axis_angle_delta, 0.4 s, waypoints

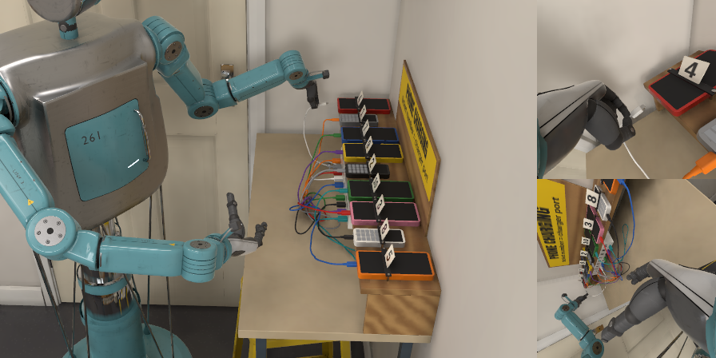R 433 125 200, -59 78 21, 35 48 -80, 96, tips 15 -12 123, 21 106 124, 4 106 125. L 162 735 134, 25 18 -95, 60 -80 0, 0, tips 16 -39 106, 19 -52 109, 6 -45 64. Base. Camera 1227 -711 1072, -54 62 -56, 75 66 0

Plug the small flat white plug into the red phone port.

right position: -0.1 0.0 0.1; rotation: 0.82 -0.40 0.41 0.1; thumb: 0.0 0.0 0.0
left position: 0.4 0.4 -0.2; rotation: 0.13 0.12 0.98 2.6; gripper: 0.0; thumb: 0.2 -0.9 -0.5; index: 0.2 0.9 -0.6; middle: 0.0 0.0 -0.2
base: 0.1 -0.1 0.0
